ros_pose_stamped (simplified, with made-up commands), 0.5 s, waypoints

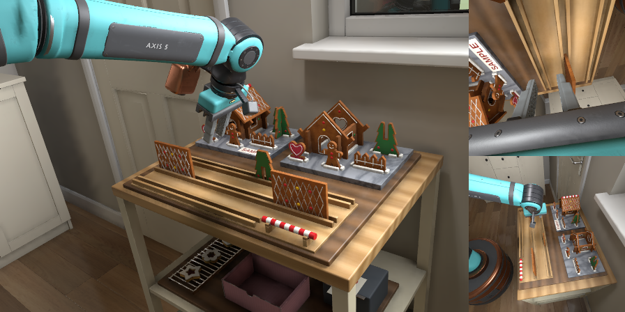R 652 198 129, -12 42 -90, -96 -28 -1, 31. Camera 238 -586 482, 46 78 -42, 83 -55 -13
pose: {position: {x: 0.6519, y: 0.1979, z: 0.1289}, orientation: {x: -0.780, y: 0.584, z: 0.178, w: 0.137}}
gripper: {position: 0.0314}

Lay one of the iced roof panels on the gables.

pose: {position: {x: 0.5960, y: 0.2236, z: 0.1300}, orientation: {x: -0.764, y: 0.571, z: 0.240, w: 0.180}}
